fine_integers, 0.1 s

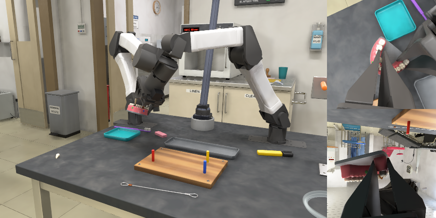R 285 -130 125, 88 11 -46, -25 94 -24, 17. L 318 -148 186, -22 -63 -74, -78 57 -26, 6. Camera 1102 282 348, -90 -38 -23, -39 92 0
28532,-13015,12472,-4089,20140,-890,1734,31834,-14761,18553,10481,-23193,7143,579

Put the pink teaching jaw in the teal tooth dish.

28532,-13015,12472,-4087,20139,-889,734,31849,-14768,18337,10481,-23211,7133,258
